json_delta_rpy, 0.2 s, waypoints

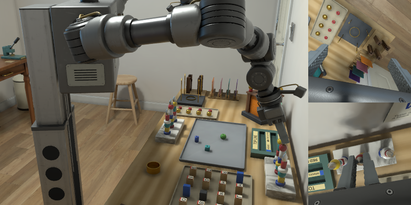R 636 -326 149, 40 -14 -91, -34 -94 0, 14. L 445 381 334, 0 0 -100, 0 100 0, 110. Camera 200 -1146 592, 6 93 -36, 100 -6 0

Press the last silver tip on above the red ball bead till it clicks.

{"right": {"position": {"x": 0.1, "y": -1.9, "z": -12.3}, "rotation": {"roll": 0.1, "pitch": 0.6, "yaw": 0.0}, "grip": 0.00}, "left": {"position": {"x": 1.8, "y": -0.3, "z": -0.7}, "rotation": {"roll": 0.0, "pitch": 0.1, "yaw": 0.0}}}
